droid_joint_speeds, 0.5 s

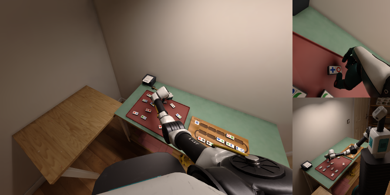R joints 34 1 47 -32 -61 62, 598 -314 43, -1 0 -100, 61 -79 -1, 21, tips 17 22 106, 17 71 108, 6 44 75, -10 40 66, -21 39 60. Torso joints 443. Base. Camera 69 -20 744, 64 -14 -75, -21 -98 0

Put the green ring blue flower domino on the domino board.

[0.00, 0.00, 0.00, 0.00, 0.00, 0.00, 0.78, 0.000, 0.000, 0.000, 0.000, 0.000, 0.000, 0.000, 0.000, 0.000, 0.000, 0.000, 0.000, 0.000, 0.000, 0.000, 0.000, -0.019, -0.021, 0.482]
